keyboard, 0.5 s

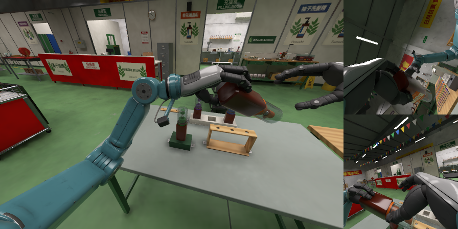R 287 97 263, -87 44 22, 4 -38 92, 77, tips 15 1 125, 24 92 126, 6 93 126. L 158 112 273, 89 44 14, -46 83 33, 50, tips 15 -12 125, 24 -77 126, 8 -77 126. Base. Head 15 32. Camera 1315, 0 53 85, 100 0 0

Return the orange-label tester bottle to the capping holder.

L> x15 B 127 1 0.0
